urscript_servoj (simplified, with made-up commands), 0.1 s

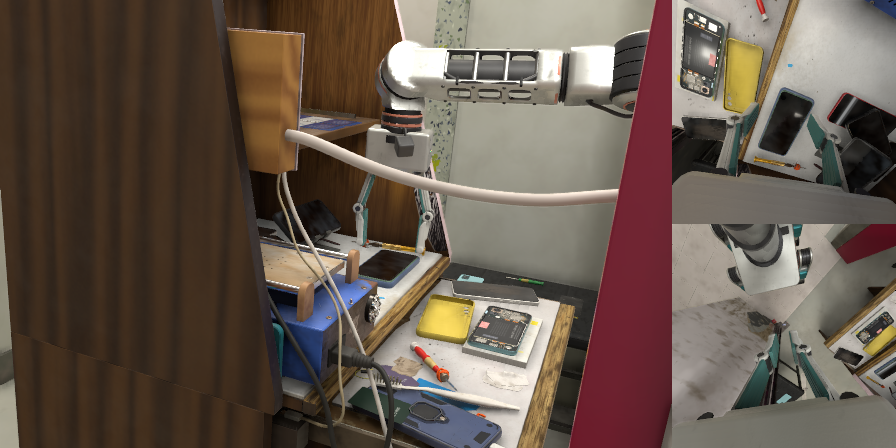R joints 140 -3 -111 112 -64 68 -108, 316 50 311, 0 -1 -100, 0 100 -1, 20. L joints 74 2 78 44 78 105 60, 660 547 76, 0 -1 -100, 67 75 0, 84. Torso joints 297. Camera -190 1132 387, 84 -47 -28, -47 -88 7
right: servoj([2.4477, -0.0448, -1.9443, 1.9602, -1.1133, 1.1919, -1.8784])
right: rq_move(219)
left: servoj([1.2963, 0.0369, 1.3632, 0.7697, 1.3572, 1.8307, 1.0475])
left: rq_move(106)
set_torso([0.297])

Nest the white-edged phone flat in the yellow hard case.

left: servoj([1.2952, 0.0422, 1.3589, 0.7624, 1.3520, 1.8326, 1.0672])
